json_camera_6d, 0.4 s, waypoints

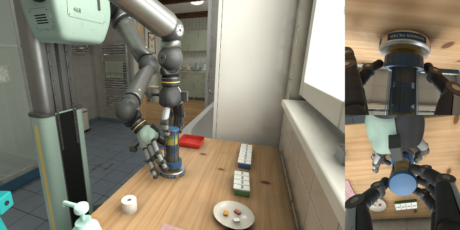R -4 49 701, 1 97 26, 37 -24 90, 45, tips 0 -31 144, 23 19 145, 0 31 147, -23 22 146. L -10 157 730, 67 74 -6, 34 -24 91, 72, tips 0 47 145, 23 -89 140, 0 -42 147, -23 -82 144. Base. Camera 385, 0 -97 -25
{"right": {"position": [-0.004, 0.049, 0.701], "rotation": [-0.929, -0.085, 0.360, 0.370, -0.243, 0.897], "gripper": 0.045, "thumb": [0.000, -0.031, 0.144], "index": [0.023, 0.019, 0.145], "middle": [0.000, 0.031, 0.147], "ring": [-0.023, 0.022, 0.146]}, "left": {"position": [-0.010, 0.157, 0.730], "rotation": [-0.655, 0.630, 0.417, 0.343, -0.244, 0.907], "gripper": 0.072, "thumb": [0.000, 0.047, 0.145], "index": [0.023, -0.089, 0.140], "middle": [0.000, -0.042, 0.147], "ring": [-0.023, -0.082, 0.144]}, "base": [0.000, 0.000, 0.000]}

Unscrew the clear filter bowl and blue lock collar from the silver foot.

{"right": {"position": [-0.006, 0.057, 0.703], "rotation": [-0.929, -0.092, 0.359, 0.371, -0.237, 0.898], "gripper": 0.030, "thumb": [0.000, 0.000, 0.133], "index": [0.023, 0.005, 0.141], "middle": [0.000, 0.009, 0.142], "ring": [-0.023, 0.005, 0.141]}, "left": {"position": [-0.005, 0.157, 0.734], "rotation": [-0.291, 0.528, 0.798, 0.906, -0.116, 0.407], "gripper": 0.084, "thumb": [0.000, 0.052, 0.145], "index": [0.023, -0.098, 0.133], "middle": [0.000, -0.050, 0.147], "ring": [-0.023, -0.101, 0.130]}, "base": [0.000, 0.000, 0.000]}
